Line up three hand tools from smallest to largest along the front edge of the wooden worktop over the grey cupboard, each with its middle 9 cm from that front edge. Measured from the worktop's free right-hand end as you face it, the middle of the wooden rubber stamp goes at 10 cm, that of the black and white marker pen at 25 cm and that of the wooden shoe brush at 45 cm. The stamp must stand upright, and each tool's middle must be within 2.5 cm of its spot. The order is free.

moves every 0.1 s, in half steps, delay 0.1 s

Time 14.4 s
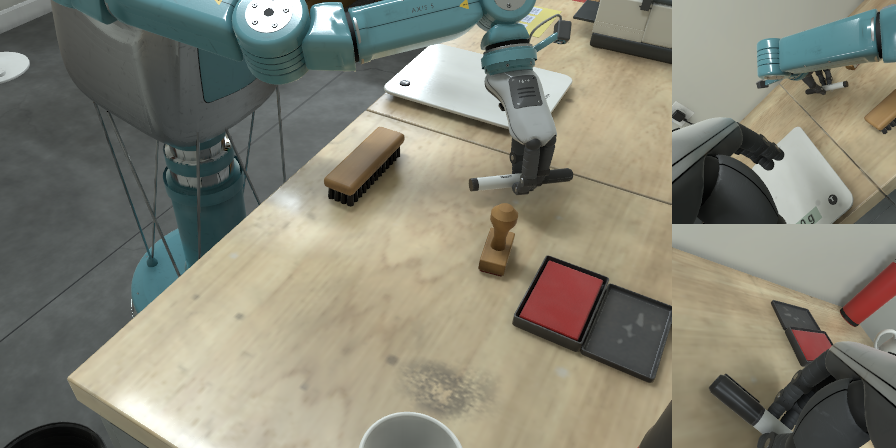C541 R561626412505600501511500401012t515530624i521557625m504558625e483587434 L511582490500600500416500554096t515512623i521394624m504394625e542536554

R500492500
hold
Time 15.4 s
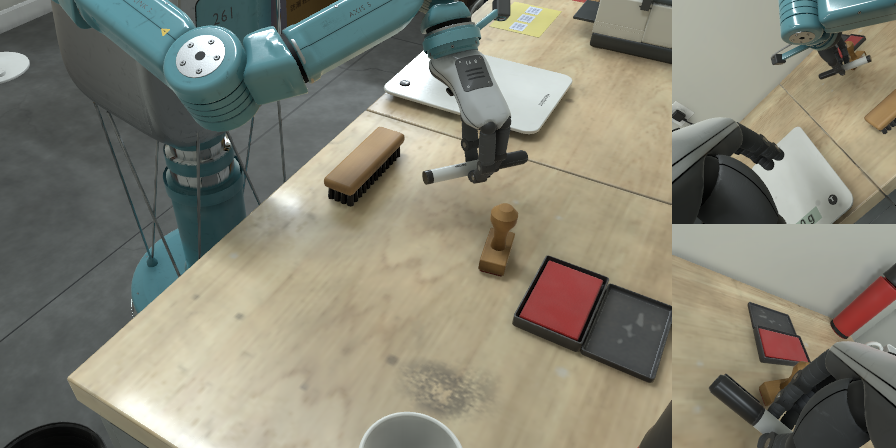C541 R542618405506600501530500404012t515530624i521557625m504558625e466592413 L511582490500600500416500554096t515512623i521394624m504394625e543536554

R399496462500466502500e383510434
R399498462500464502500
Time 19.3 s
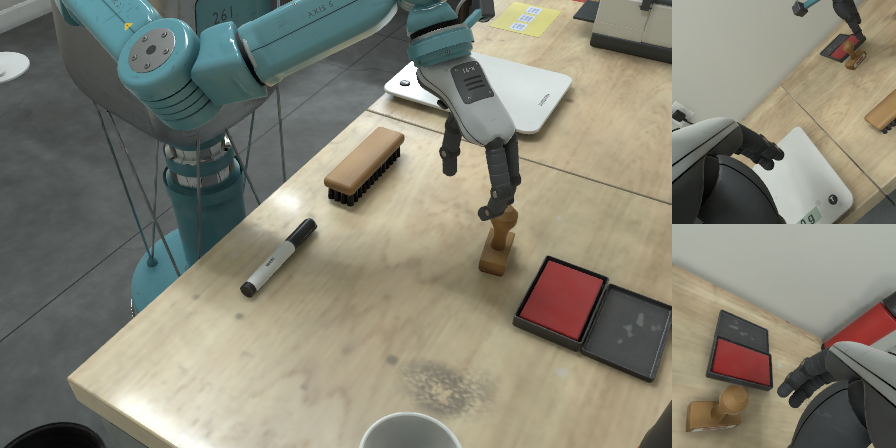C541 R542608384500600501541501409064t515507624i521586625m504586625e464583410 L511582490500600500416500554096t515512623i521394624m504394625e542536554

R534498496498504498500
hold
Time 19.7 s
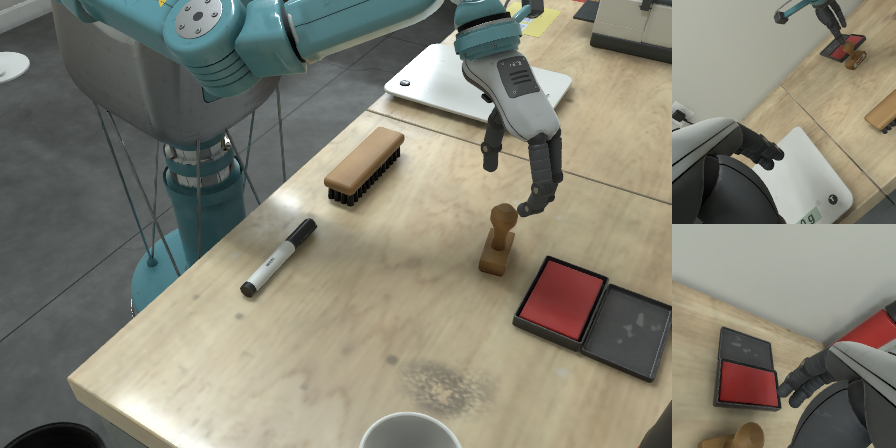C541 R548608384500600500538500407064t515507624i521586625m504586625e469581413 L511582490500600500416500554096t515512623i521394624m504394625e542536554

R500500500
hold
R500512500t500505500i500495500m500495500
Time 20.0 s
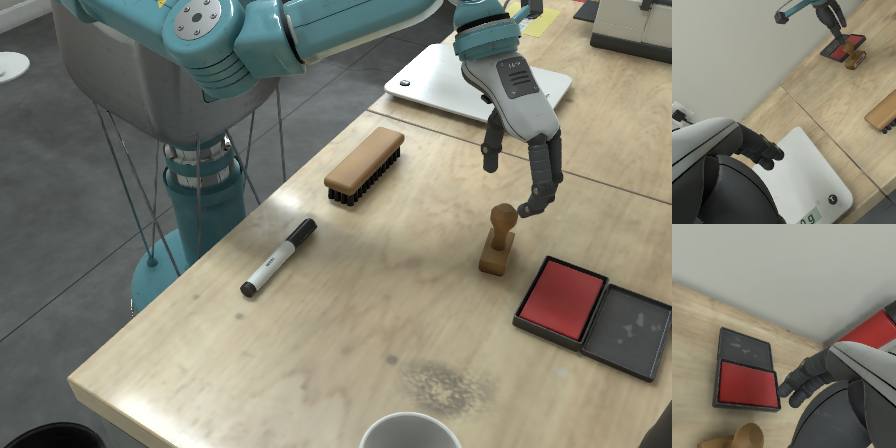C541 R548608384500600500538500407064t515507624i521586625m504586625e468581413 L511582490500600500416500554096t515512623i521394624m504394625e542536554

R500534500
R500554500i500495500m500495500
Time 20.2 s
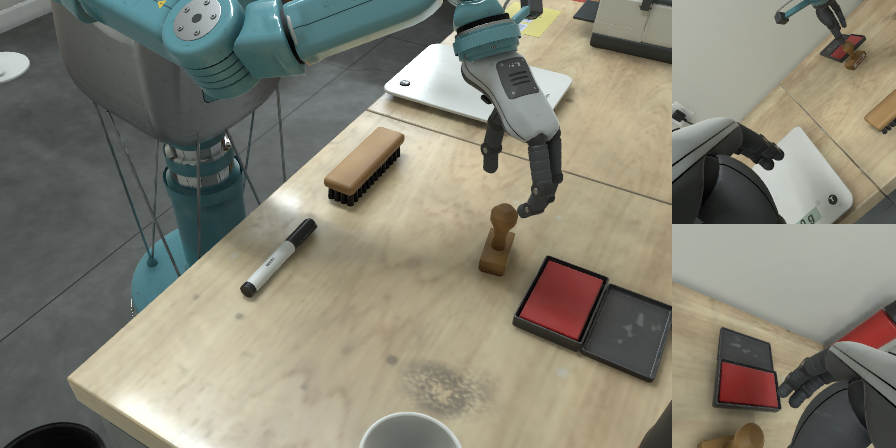C541 R548609384500600500538500407059t515509624i521584625m504584625e468583413 L511582490500600500416500554096t515512623i521394624m504394625e542536554

R500564500t500504500i500495500m500495500e491528495
R500560500t500504500i500495500m500495500
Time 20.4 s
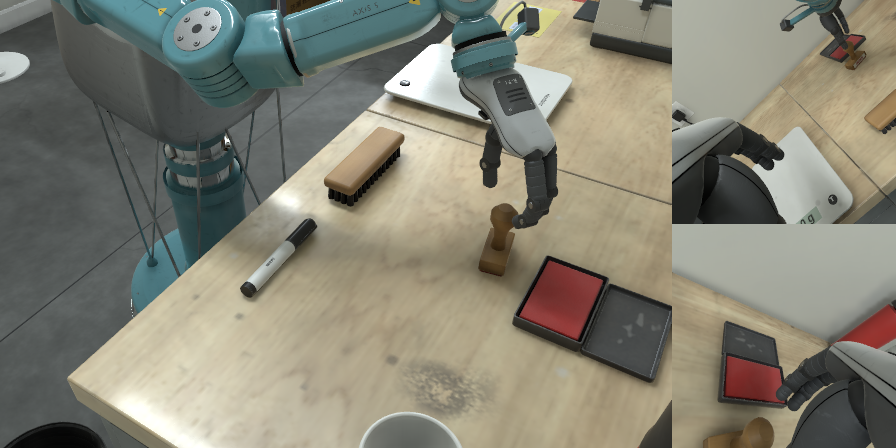C541 R548616383500600500538500407054t515512624i521581625m504581625e467586412 L511582490500600500416500554096t515512623i521394624m504394625e542536554

R500546500t500504500i500495500m500495500
R500528500t500504500i500495500m500495500
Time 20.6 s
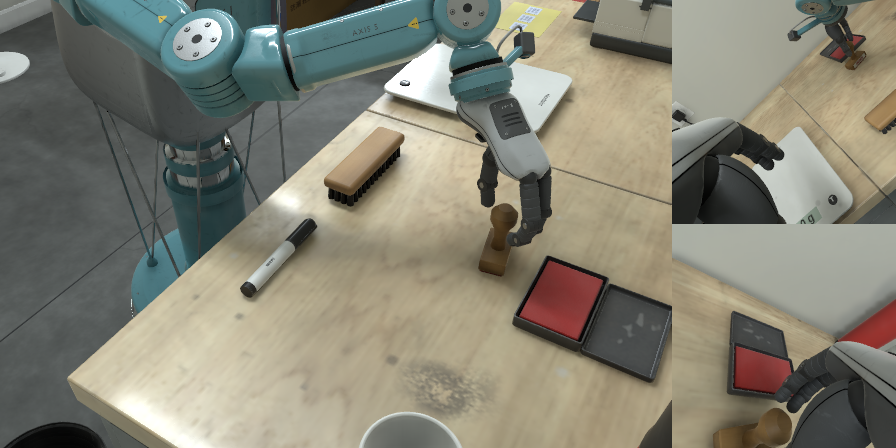C541 R548622384500600500538500407048t515514624i521578626m504578625e466589412 L511582490500600500416500554096t515512623i521394624m504394625e542536554

R500512500t500504500i500495500m500496500
Rt500504500i500495500m500496500
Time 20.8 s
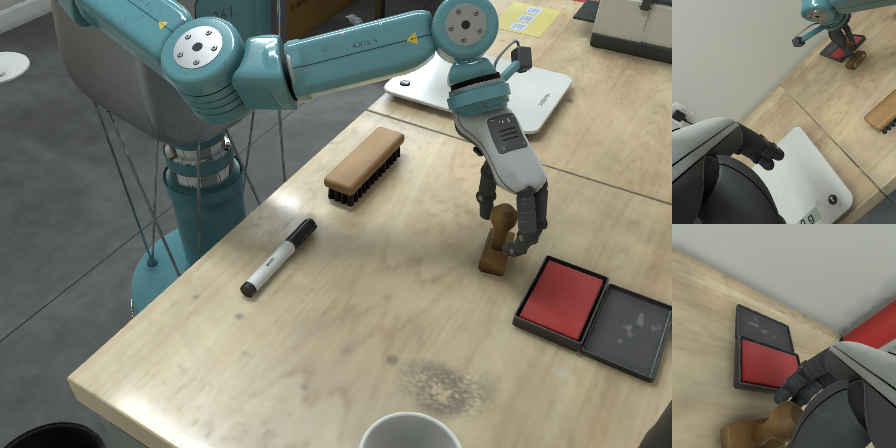C541 R548624384500600500538500407043t515516624i521575626m504575625e466589412 L511582490500600500416500554096t515512623i521394624m504394625e542536554

Rt500504500i500495500m500496500
Rt500505500i500495500m500496500
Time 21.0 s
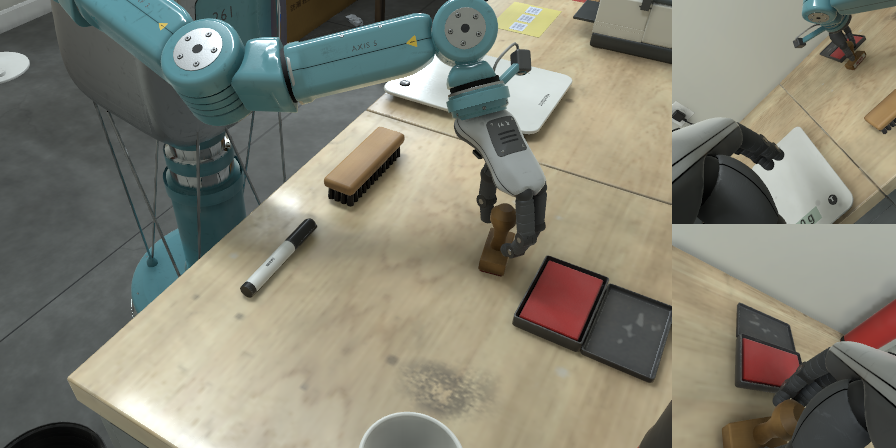C541 R548624384500600500538500407038t515519625i521572626m504572625e466589412 L511582490500600500416500554096t515512623i521394624m504394625e542536554

Rt500505500i500494500m500496500
Rt500505500i500494500m500496500
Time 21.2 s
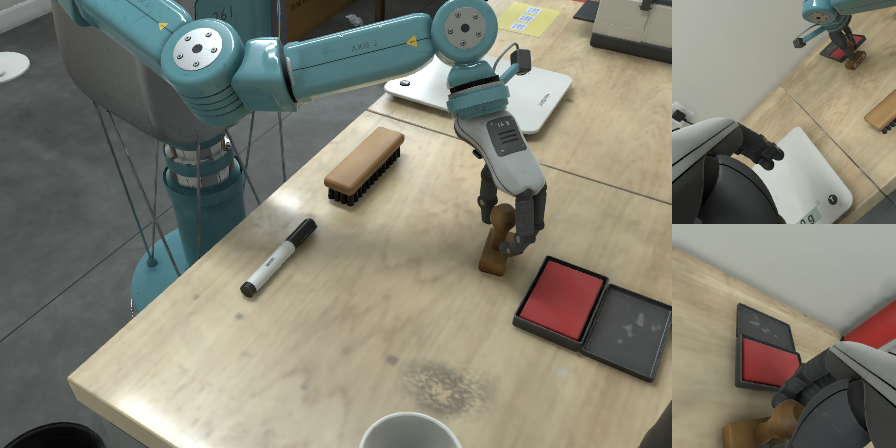C541 R548624384500600500538500407032t515521625i521568626m504570625e466589412 L511582490500600500416500554096t515512623i521394624m504394625e542536554

Rt500505500i500494500m500496500
Rt500505500i500494500m500496500
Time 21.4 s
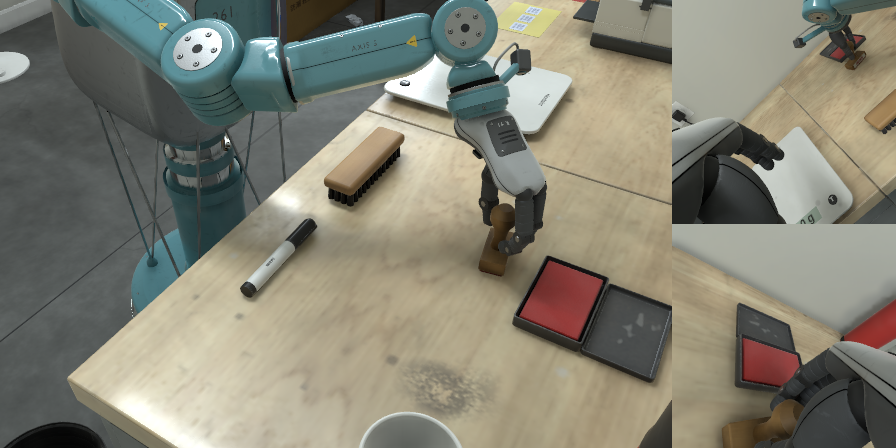C541 R548624384500600500538500407026t515524625i521564626m504567625e466589412 L511582490500600500416500554096t515512623i521394624m504394625e542536554

Rt500505500i500494500m500496500
Rt500505500i500494500m500496500
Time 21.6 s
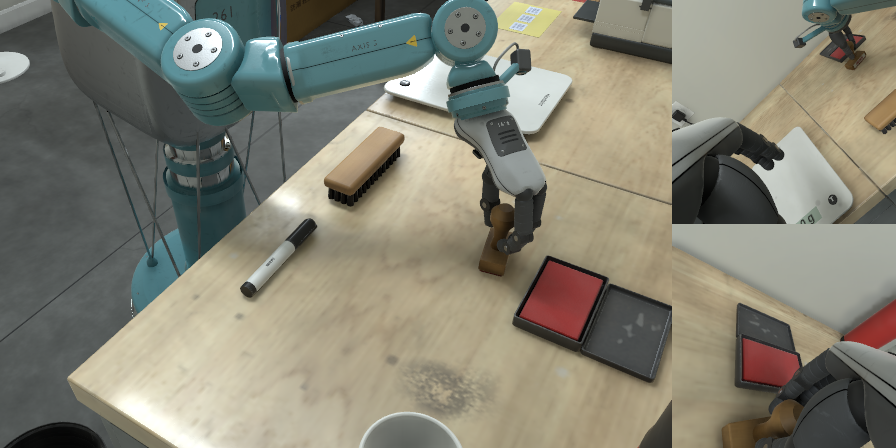C541 R548624383500600500538500407020t515527625i521561626m504565625e466589412 L511582490500600500416500554096t515512623i521394624m504394625e542536554

Rt500505500i500494500m500496501
Rt500505500i500494500m500496501
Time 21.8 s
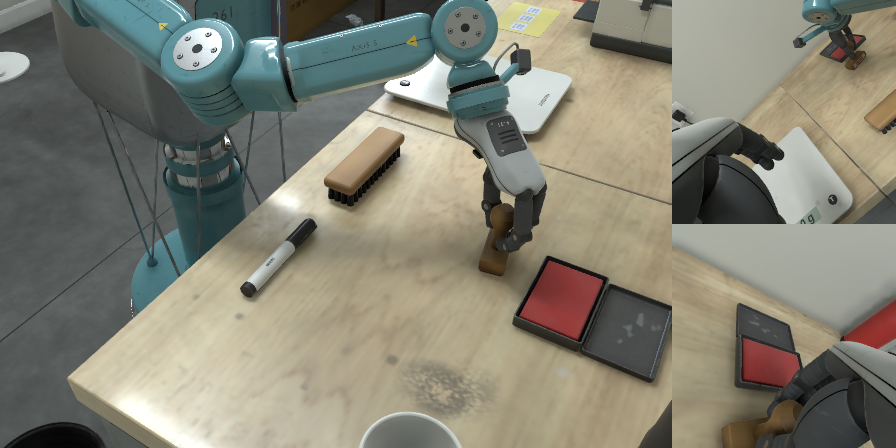C541 R548624383500600500538500407015t515530625i521558626m504562625e466589412 L511582490500600500416500554096t515512623i521394624m504394625e542536554

Rt500500499i500499499m500495500
Rt500500499m500494499
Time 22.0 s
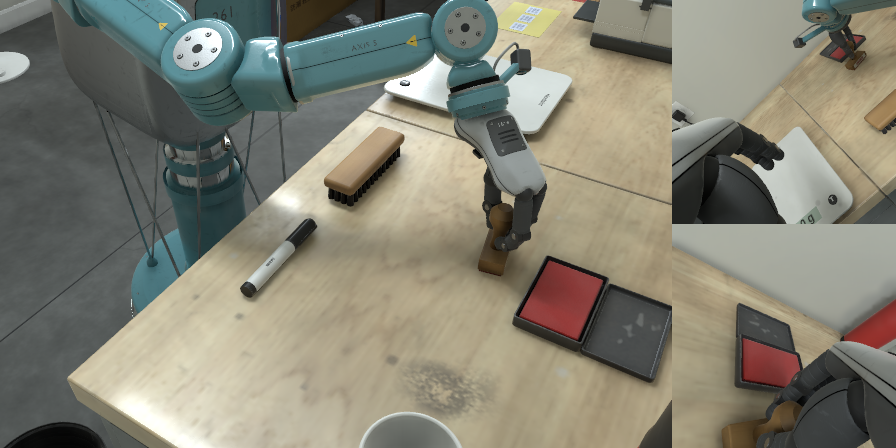C541 R548624384500600500538500407013t515530625i521557627m504560626e466589412 L511582490500600500416500554096t515512623i521394624m504394625e542536554

Rm500494500
R500498500m500495500
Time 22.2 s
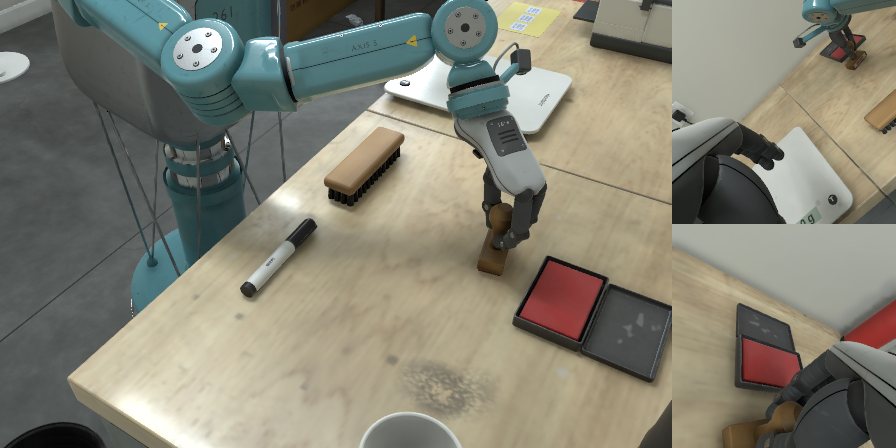C541 R548624383500600500538500407012t515530624i521557625m504556625e466589412 L511582490500600500416500554096t515512623i521394624m504394625e542536554

R500492500t500502500i500499500m500500499
R500484500t501507499i500496499m500499499
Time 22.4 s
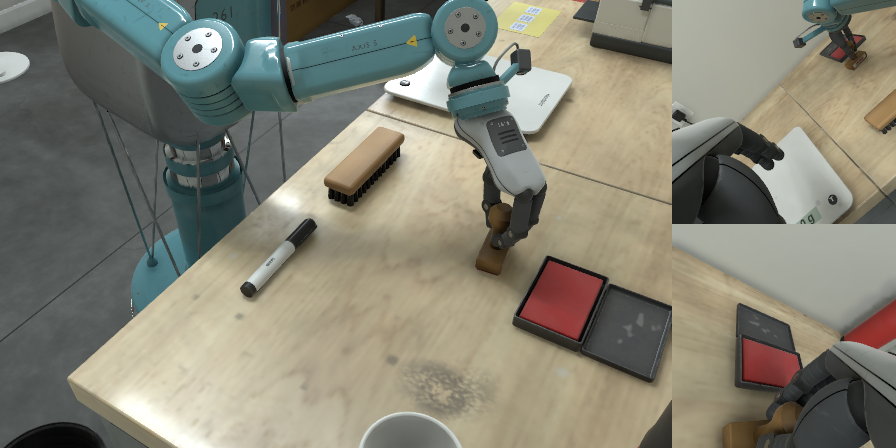C541 R548624383500600500538500407011t515529624i521557625m504554626e466589412 L511582490500600500416500554096t515512623i521394624m504394625e542536554

R500474500t501512497i500493498m500498498
R500466502t501512497m500496498
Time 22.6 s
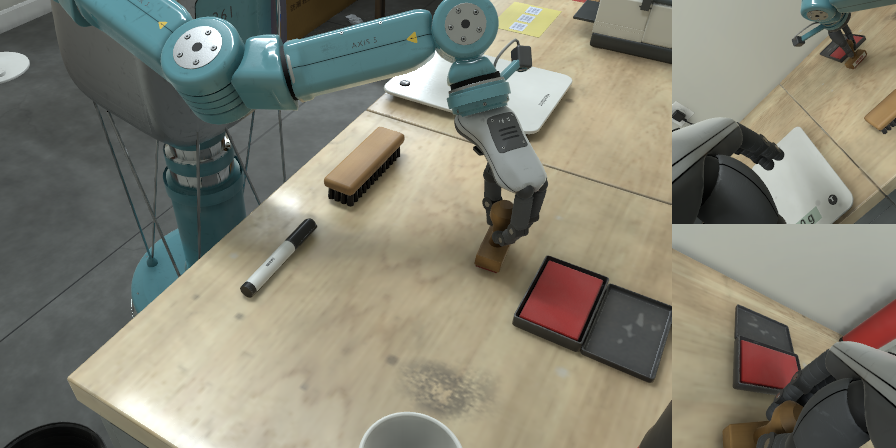C541 R548622383500600500538500407010t515531624i521556625m504555625e467588412 L511582490500600500416500554096t515512623i521394624m504394625e542536554

R500462500t500508498i499494498m500497498
R500470500t500509498i499494498m501496499
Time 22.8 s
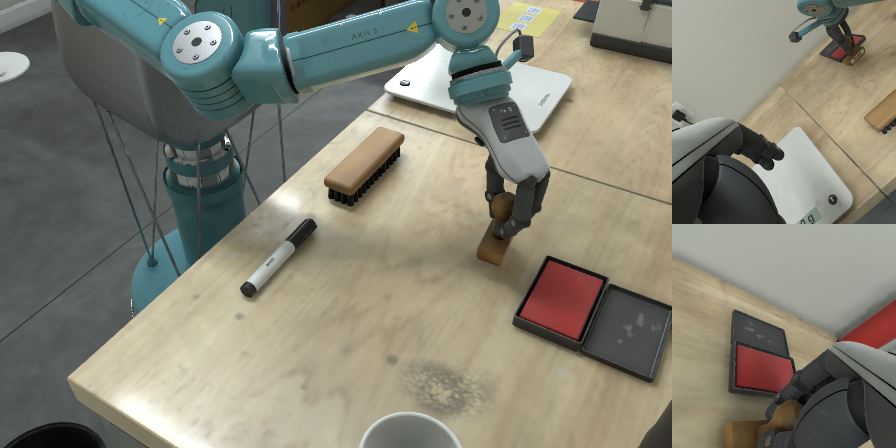C541 R548618384500600500538500407008t515532624i521556625m504555625e467586412 L511582490500600500416500554096t515512623i521394624m504394625e542536554

R500486500
hold
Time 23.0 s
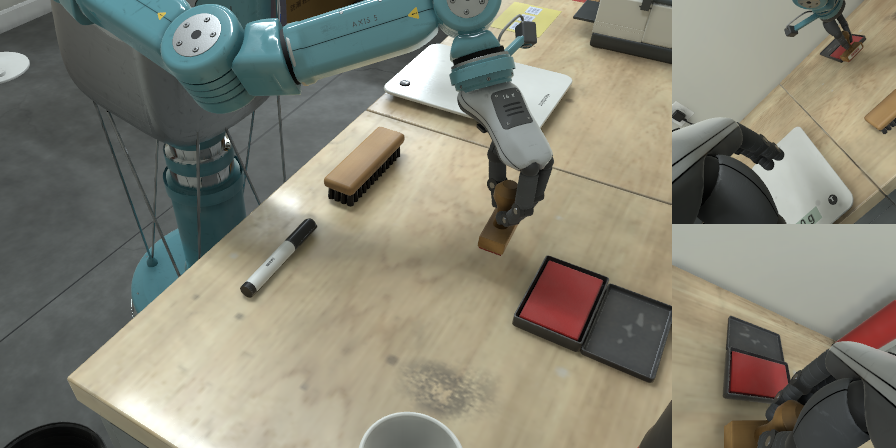C541 R548615384500600500538500407008t515532624i521556625m504555625e467585412 L511582490500600500416500554096t515512623i521394624m504394625e542536554

hold
R479500493
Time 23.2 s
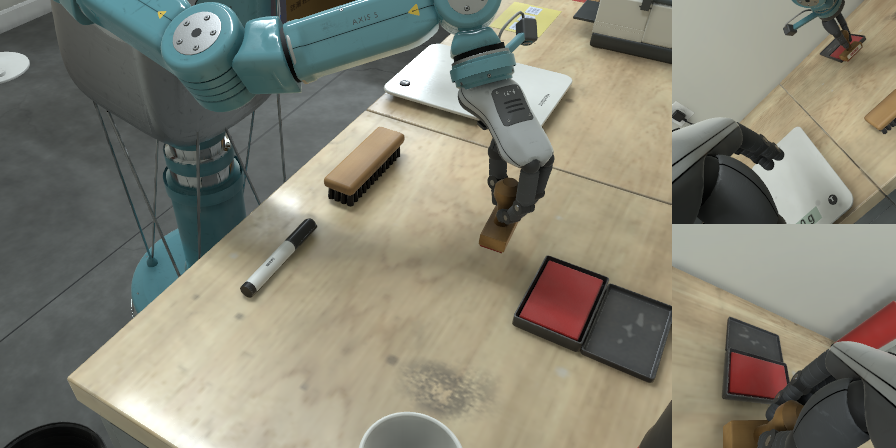C541 R548615384500600500538500407008t515532624i521556625m504555626e467585413 L511582490500600500416500554096t515512623i521394624m504394625e542536554

R456498483
R430498472
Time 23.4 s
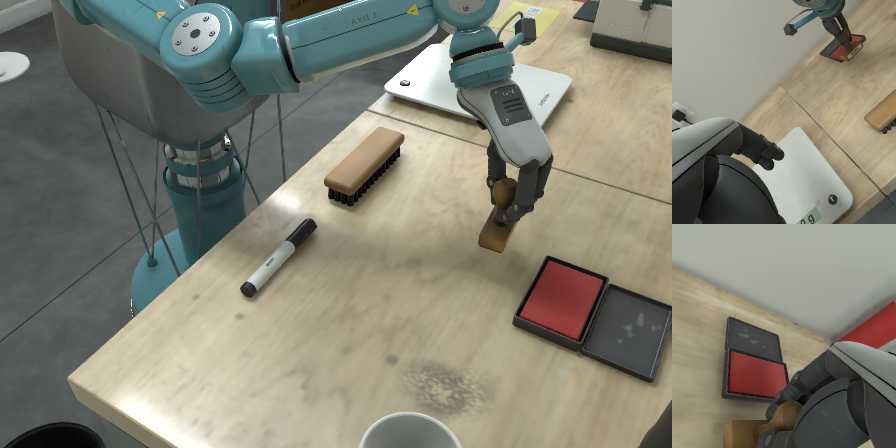C541 R545615383500600500538500407008t515532624i521556625m504555626e463586409 L511582490500600500416500554096t515512623i521394624m504394625e542536554

R413500468500502502500
R403500464500504502500e409512449
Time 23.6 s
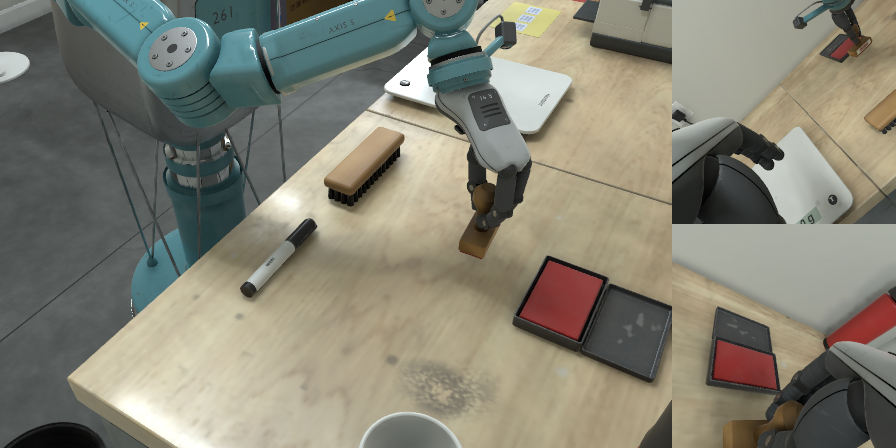C541 R537615379501600500538500407008t515532624i521556625m504555626e455589404 L511582490500600500416500554096t515512623i521394624m504394625e543536554

R399498462t501511497i500492497m500495497
R397498462502504500500t501512496
